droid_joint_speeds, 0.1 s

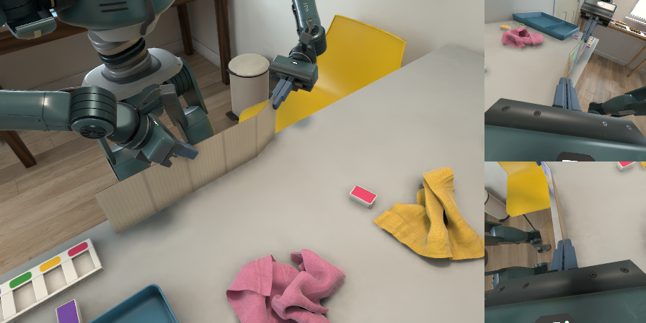R joints 84 58 -103 117 -78 41 -36, 399 -104 120, 6 64 -77, 100 -10 -1, 1. L joints 23 67 -50 113 -46 34 -84, 395 143 110, 23 -91 -34, -97 -25 0, 0. Torso joints 444. Base. Camera 824 -323 554, -54 45 -71, 67 74 -4

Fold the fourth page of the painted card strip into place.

[0.01, 0.01, 0.01, 0.01, 0.02, 0.02, 0.00, 1.00, 0.24, -0.18, -0.07, -0.19, -0.15, 0.10, 0.20, 1.00, 0.000, 0.000, 0.000, 0.00]
